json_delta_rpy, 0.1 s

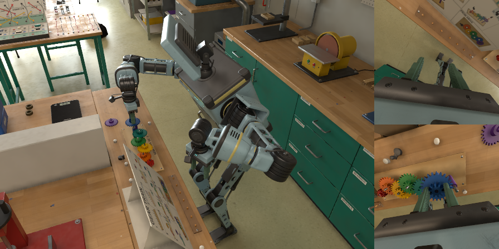R 460 -140 141, 0 1 -100, -8 -100 -1, 33. L 345 383 195, 0 0 -100, 31 -95 0, 60. Base. Camera 777 1168 1131, -34 -71 -62, -90 44 -1

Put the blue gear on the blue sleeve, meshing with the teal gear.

{"right": {"position": {"x": 0.2, "y": 0.5, "z": -2.5}, "grip": 0.20}}
